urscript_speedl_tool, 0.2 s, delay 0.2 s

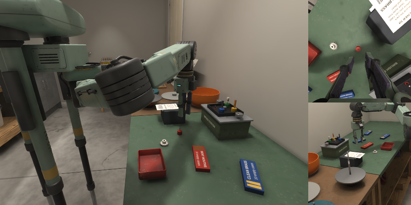R 120 267 615, 0 100 0, 62 0 78, 31. Base. Camera 382, -1 35 94, 100 2 0

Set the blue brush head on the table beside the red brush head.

speedl(in_tool([-0.140, 0.127, -0.148, 0.00, 0.01, 0.05]), a=5)
rq_move(190)
set_base([0.000, 0.000, 0.00])
